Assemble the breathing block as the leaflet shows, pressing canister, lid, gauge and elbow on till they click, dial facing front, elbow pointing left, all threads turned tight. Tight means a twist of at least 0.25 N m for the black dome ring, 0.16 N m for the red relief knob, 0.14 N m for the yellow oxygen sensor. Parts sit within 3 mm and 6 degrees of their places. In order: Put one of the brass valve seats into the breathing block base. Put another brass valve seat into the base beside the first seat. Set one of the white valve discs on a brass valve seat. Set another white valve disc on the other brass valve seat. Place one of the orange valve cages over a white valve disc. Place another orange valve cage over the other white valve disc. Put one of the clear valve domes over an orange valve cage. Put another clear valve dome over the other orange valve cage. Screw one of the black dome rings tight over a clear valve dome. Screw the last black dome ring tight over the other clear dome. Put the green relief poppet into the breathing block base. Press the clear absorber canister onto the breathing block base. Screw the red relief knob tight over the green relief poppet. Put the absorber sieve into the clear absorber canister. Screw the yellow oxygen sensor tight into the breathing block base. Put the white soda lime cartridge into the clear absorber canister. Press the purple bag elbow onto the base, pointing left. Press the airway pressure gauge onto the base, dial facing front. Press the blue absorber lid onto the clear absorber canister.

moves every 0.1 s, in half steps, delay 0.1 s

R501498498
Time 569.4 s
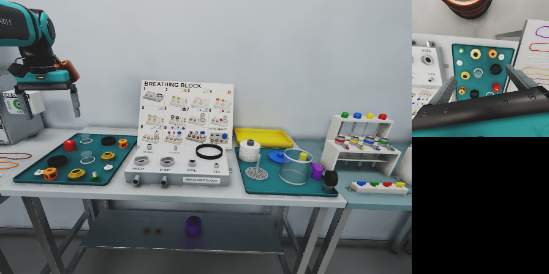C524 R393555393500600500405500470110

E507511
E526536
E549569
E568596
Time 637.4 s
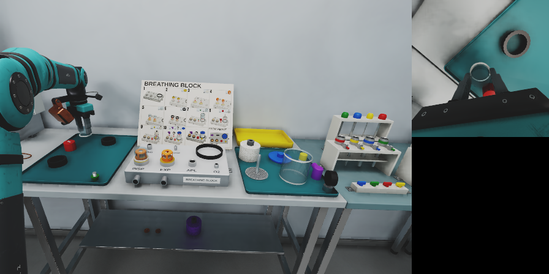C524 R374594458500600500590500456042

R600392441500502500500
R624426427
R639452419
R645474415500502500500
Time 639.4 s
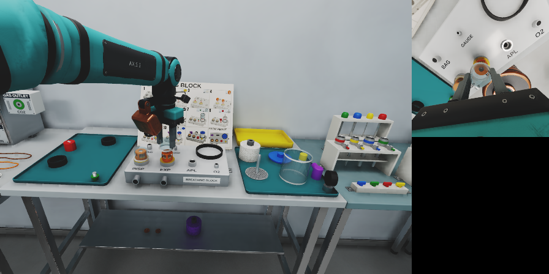C524 R473580402500600500587500451042

hold
hold
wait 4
R496508498
R496518498
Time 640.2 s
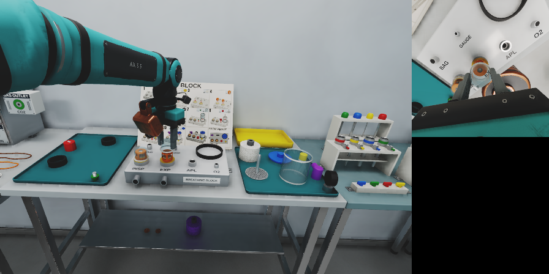C524 R474580401500600500587500451042

R496530498
R496536498
R499538498
R498536497
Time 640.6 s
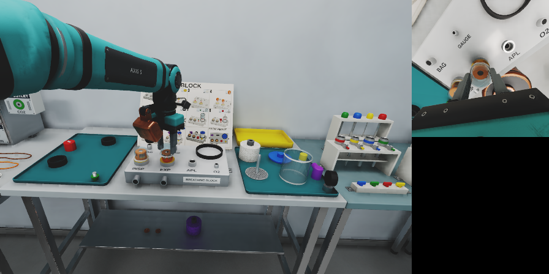C524 R473585401500600500587500451042

R499524498
R498512497
hold
hold
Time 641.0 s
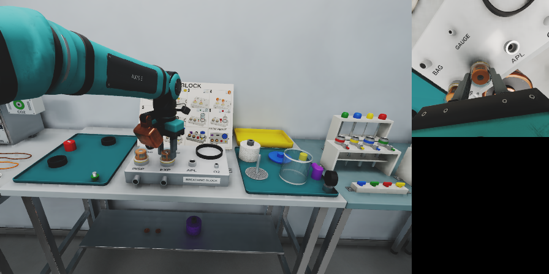C524 R473589401500600500587500451042

hold
R499500498500500500531
hold
hold
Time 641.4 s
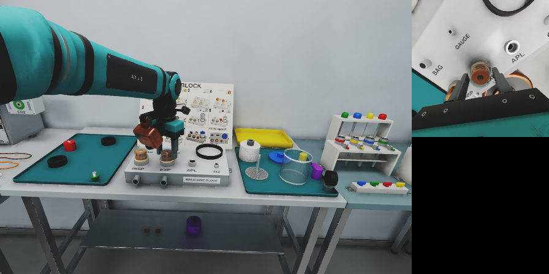C524 R473589401500600500587500451063

hold
R499490498
R499464498
R494434501
R476408514
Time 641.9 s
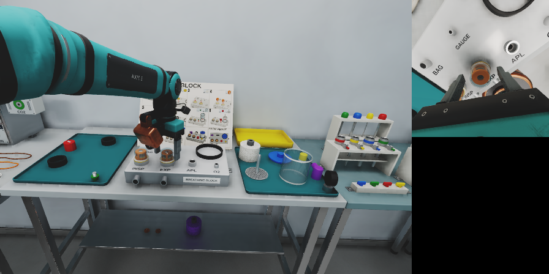C524 R473588401500600500587500451073

R453400531
R422416556
R396440575
R378468588
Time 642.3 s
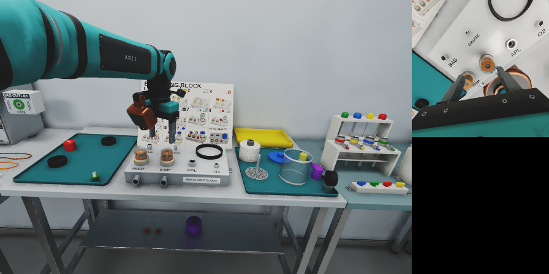C524 R467574406500600500587500451073

R369484593
R365494595
R364498596
R364498596
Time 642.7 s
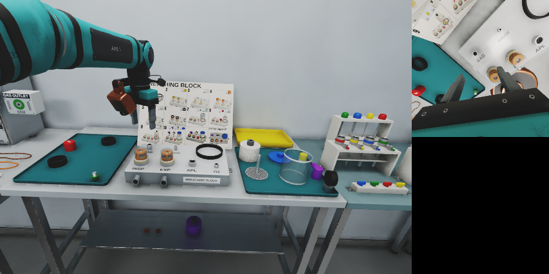C524 R448570421501600499587499451073

R365498598
R366498597
R366500597
R367504594
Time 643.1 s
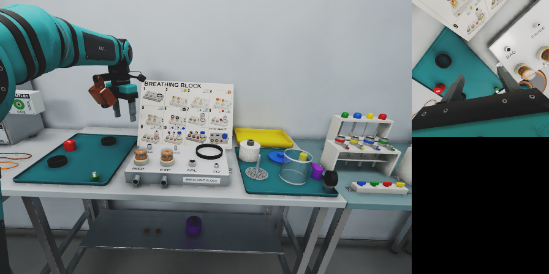C524 R426570436501600499587499451073

R372514591
R390542578
R411574562
R440606541
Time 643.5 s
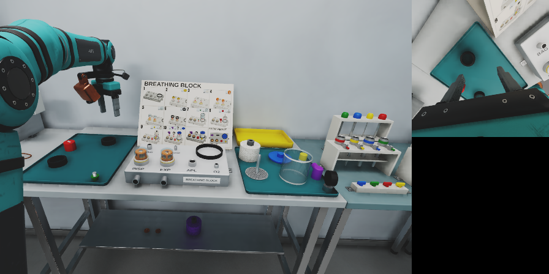C524 R406572452501600499587499451073

R464620523
R483610510
R494586501
R499550498
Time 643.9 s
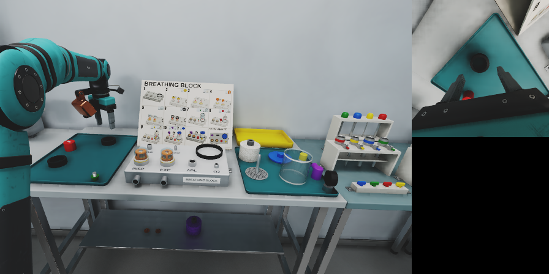C524 R398590457500600499587499451073

R501524497
hold
hold
hold
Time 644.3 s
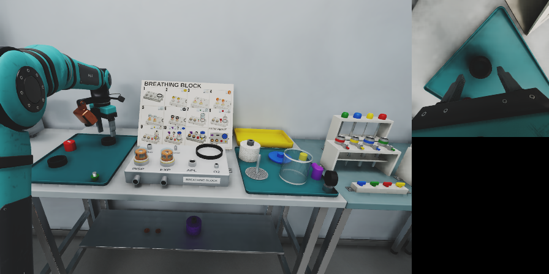C524 R398597457500600500587500451073

hold
R500516500
R502536499
R502550499
R502552499
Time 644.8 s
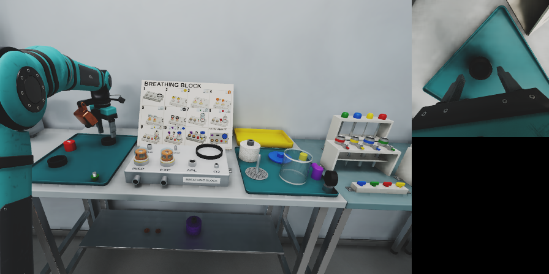C524 R398599457500600500587500451073

R499536498
R499518498
hold
hold
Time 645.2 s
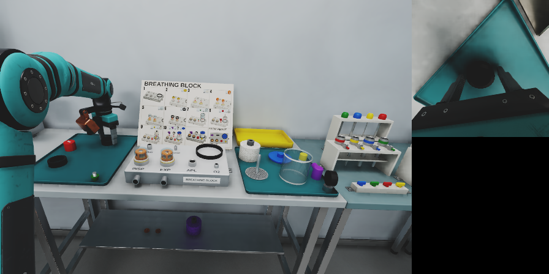C524 R398606458500600500587500451073

hold
R501498497500500500481
hold
hold
hold
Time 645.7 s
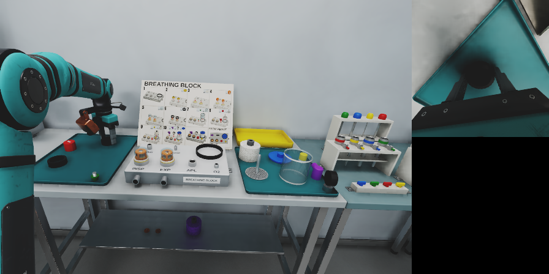C524 R398606457500600500587500451058

R499478498
R499444498500500500495
R508404491
R523372475502498499500
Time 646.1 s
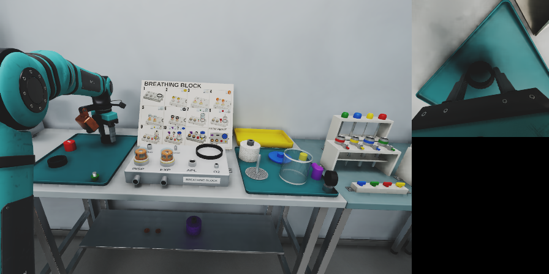C524 R398602457500600500587500451058

R546366451502496499500
R569380424500494500500
R592410398500492500500
R608440384500490500500
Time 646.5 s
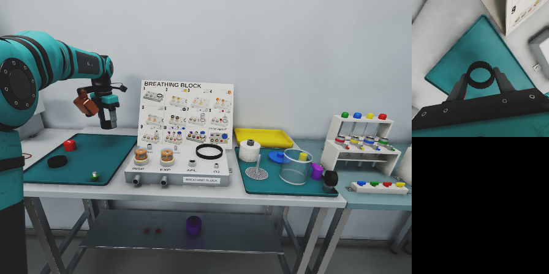C524 R406582450500600500588500453058

R615464375500490500500
R617482373500490500500
R618494373499490498500
R618498371499488498500
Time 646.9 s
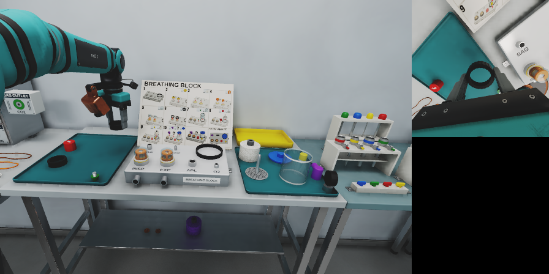C524 R424577430499600501591501458058

R618500373499488498500
R614504376499490498500
R599508394499492498500
R576516416499494498500
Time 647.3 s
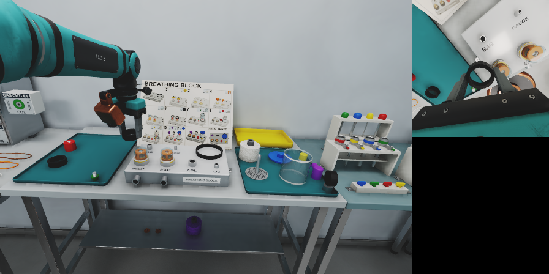C524 R443577410500600501593501464058

R549516444
R527512469
hold
R502500495500498500500
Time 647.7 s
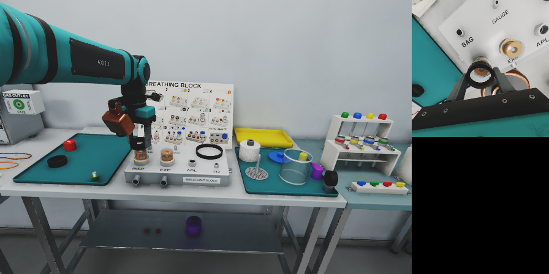C524 R451580401500600500594500466058

hold
hold
R499498498500500500500
hold
R499508498
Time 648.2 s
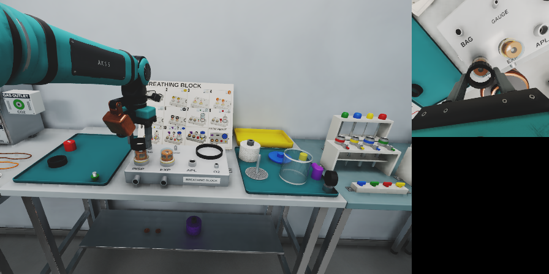C524 R451580401500600500594500466058

R499518498
R499530498
R499538498
R499542498
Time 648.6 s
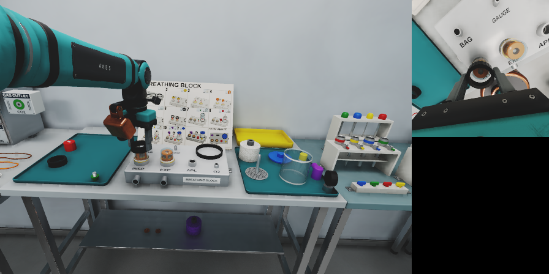C524 R451583401500600500594500466058

R499542498
R499540498
R499536498
R499524498
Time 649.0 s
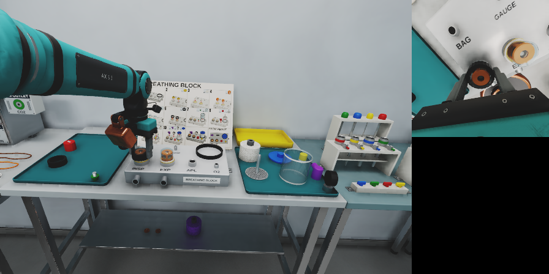C524 R451590401500600500594500466058

hold
hold
hold
R499502498500546500500
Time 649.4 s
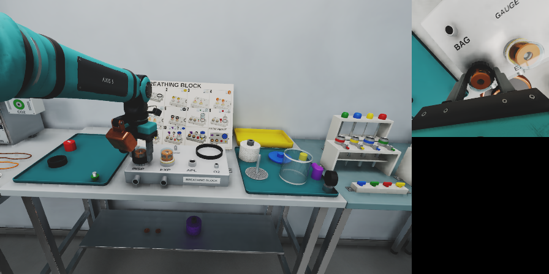C524 R451592401500600500594500466058

R499502498500592500500
R499502498500632500500
R499502498501646502500
R499502499501650501500
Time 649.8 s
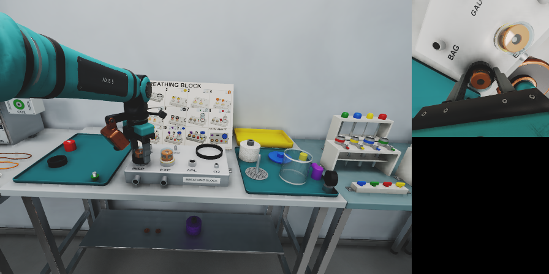C524 R451592401500600500568500427058

R500502497502650501500
R499502497502650501500
R498502498502650500500
R500502498502650500500
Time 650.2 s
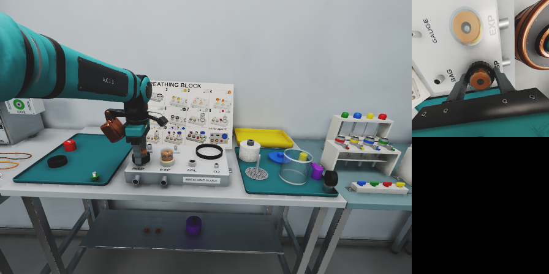C524 R451593401500600500492500400058

R500502498502652500500
R499502498500652500500
R499502498500652500500
R499502499501650499500
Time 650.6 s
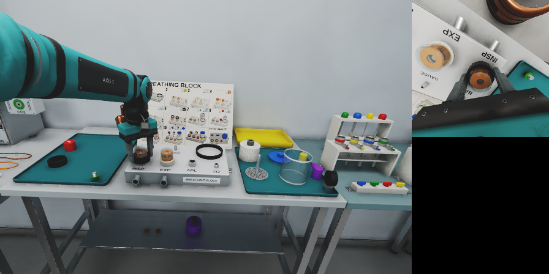C524 R451593401500600500420500439058

R499502497501650498500
R499502497500650500500
R500502498500652500500
R500502498500652500500
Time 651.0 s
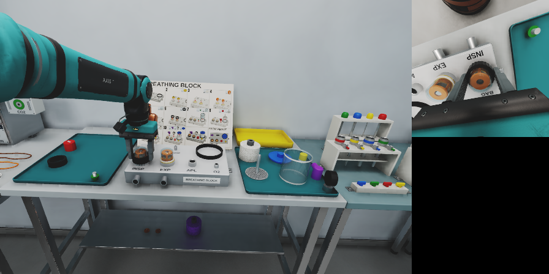C524 R451593401500600500402500518058

R499502498500652500500
R499502498500650500500
R499502498500650500500
R500502497500650500500
